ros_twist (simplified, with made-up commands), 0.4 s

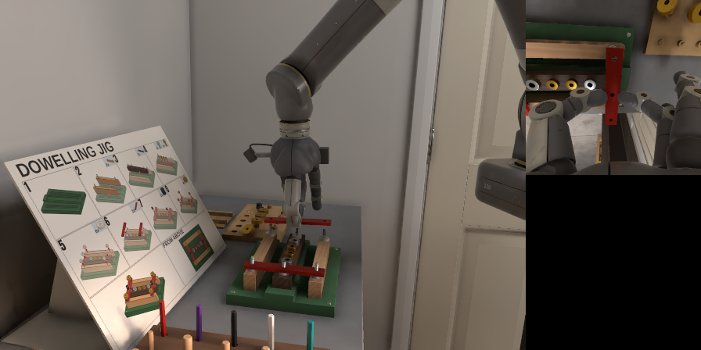R 497 -160 949, -8 -6 -100, -40 -91 8, 14, tips 0 -21 158, 30 100 175, 0 16 161, -30 98 175. Base. Camera 743 673 1243, -20 -95 -23, -98 20 2

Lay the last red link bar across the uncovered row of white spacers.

twist: {linear: {x: 0.000, y: 0.003, z: -0.030}, angular: {x: 0.00, y: 0.01, z: 0.00}}
gripper: {position: 0.000}
thumb: {thumb_x: 0.000, thumb_y: 0.000, thumb_z: 0.000}
index: {index_x: 0.000, index_y: 0.000, index_z: 0.000}
middle: {middle_x: 0.000, middle_y: 0.000, middle_z: 0.000}
ring: {ring_x: 0.000, ring_y: 0.000, ring_z: 0.000}
cmd_vel: {linear: {x: 0.000, y: 0.000}, angular: {z: 0.000}}
